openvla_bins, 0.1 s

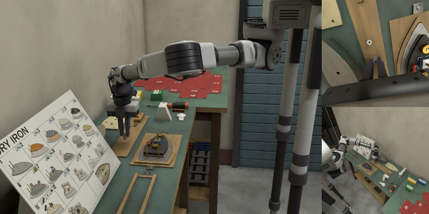R -137 96 1304, 3 93 36, 98 4 -18, 12. Base. Camera 1399, -3 -93 -36

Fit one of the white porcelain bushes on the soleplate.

135 125 115 128 128 128 21 128 128 128
